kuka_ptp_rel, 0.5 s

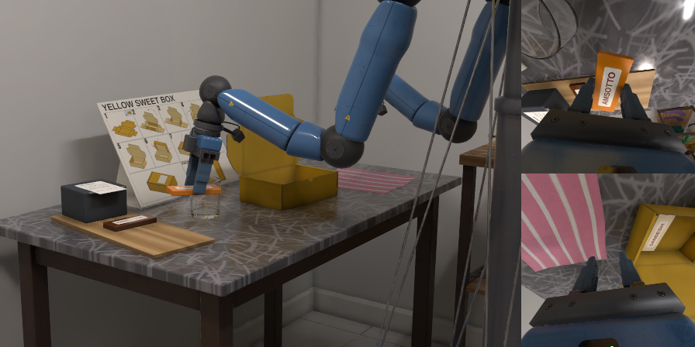R joints -1 11 109 11 -104 -12, 539 -169 885, 26 18 -95, -31 94 10, 40. L joints 23 12 103 -9 -105 44, 486 421 857, 10 20 -97, -93 35 -3, 47. Torso joints 654. Base. Camera -893 1571 1271, 70 -69 -21, -70 -71 1

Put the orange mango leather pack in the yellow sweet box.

L: PTP_REL {A1 -16.52, A2 -5.65, A3 10.79, A4 0.79, A5 -2.08, A6 -10.06}
L: GRIP(44.6)
